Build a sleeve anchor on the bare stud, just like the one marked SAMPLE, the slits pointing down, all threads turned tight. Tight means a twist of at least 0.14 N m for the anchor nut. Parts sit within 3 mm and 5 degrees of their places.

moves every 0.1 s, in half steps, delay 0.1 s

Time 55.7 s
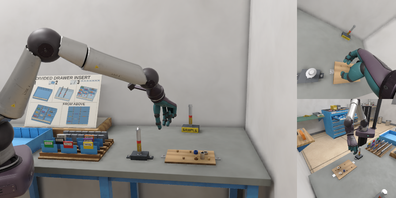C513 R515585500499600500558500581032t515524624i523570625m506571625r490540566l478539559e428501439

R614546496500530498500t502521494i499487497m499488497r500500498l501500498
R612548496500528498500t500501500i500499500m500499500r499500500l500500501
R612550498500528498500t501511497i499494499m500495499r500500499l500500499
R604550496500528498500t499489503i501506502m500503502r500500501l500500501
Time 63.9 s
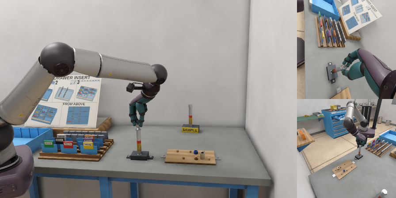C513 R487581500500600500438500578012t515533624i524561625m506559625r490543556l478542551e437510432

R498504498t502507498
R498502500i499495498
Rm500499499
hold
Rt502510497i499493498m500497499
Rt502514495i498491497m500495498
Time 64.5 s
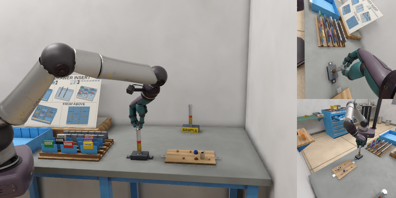C513 R487583500500600500438500578012t515533624i524561625m506559625r490543556l478542551e437510432

Rt502519493i498489496m500493497
R498500498500510498500t503521493i498488496m500492497
R498500498500526498500t502514496i498490497m500495498
R498500498500558498500t503516495m500494498
R498500498500594500500t503517494i498489496
R498498498500622500500
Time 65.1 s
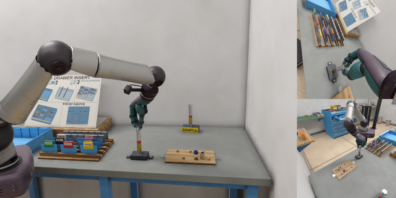C513 R487583500500600500448500585011t514533624i524560625m506559625r490543556l478542551e434508430

R498496498500638500500
R498496500502642498500t503516495i498490497
R498496500500642498500
R498496500500632498500t503514496i498491497m500495498
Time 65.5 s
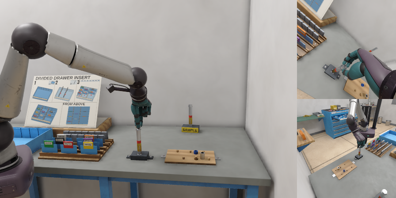C513 R487583500499600499516501599011t514533624i524560625m506559625r490543556l478542551e418495431

R500494500500614498500t503513496i498492497m500496498
R500494502503596496500t504512497
R500492502503586496500t504511497i498493498m500497499
R500492502500580498500
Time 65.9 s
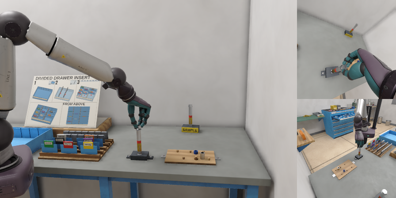C513 R487583500499600499574501567012t514533624i524560625m506559625r490543556l478542551e402486444

R498494502500578498500
R500494502500578498500t502511497
R500494500500580498500t502510497i499493497m500498499
R500494500498592498500t502509497
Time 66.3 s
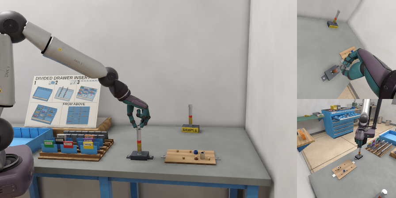C513 R487583501499600500596501528012t515532624i523561625m506559625r490543556l478542551e394484456

R500496500498604498500i499494498
R498498500498618498500t503510497m500497499
R498498500498630498500t503515496i498491497m500495498
R498498500498638500500t503517494i498489496m500493497
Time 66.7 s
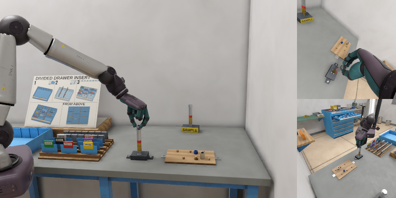C513 R487583501499600501597501475013t515533624i524561625m506560625r490543556l478542551e391487469

R496500501498644500500t503516495
R494502501498628500500t501508498i499495499m500497499
R494502501498602502500t500499500i500501500m500501500
R494502499500554502500t500497500i500503500m500503500
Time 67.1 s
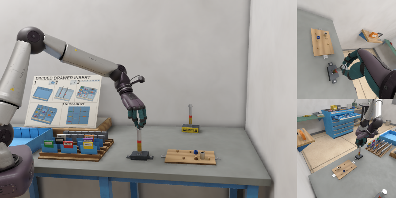C513 R487583501501600501552500415012t515533624i524561625m507559625r490543556l478542551e396496487

R496502497500506502500t500495500i500505500m500505500
R498500498500452502500t501494500i500506500m500507500r500498502l500499502
R498498498500408502500r500499504l500499503
R498496498500376500500r500498507l501498506
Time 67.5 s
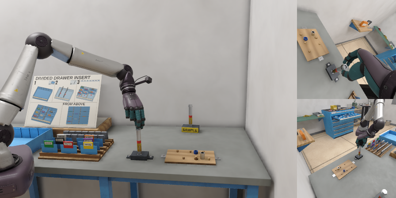C513 R487583501501600500538500408022t515528624i524566625m507564625r490543556l478542551e399498490

R498496498500362500500l500499504
R500494498500362500500r500500504l500500503
R500496498500368500500r500500502l500500502
R500496498500378498500r500500502
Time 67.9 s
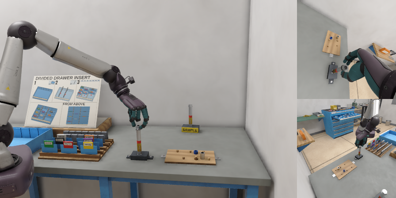C513 R487583501499600500589501454027t515525624i524568625m507568625r490541563l478540557e392489475

R500496498500394498500
R501494496501408496500r500500502l501500501
R503494496500416498500r500499501
R501494496502420498500r500499501
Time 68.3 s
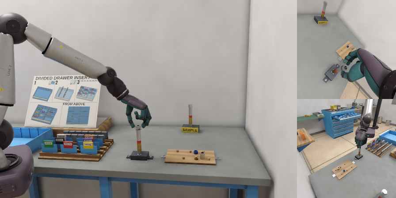C513 R487583501499600499599501516027t515525624i524568625m507568625r490541565l478540558e393485461

R501496496502420500500l500499501
R501496496502420498500
R499496496502418500500
R498498498502402500500
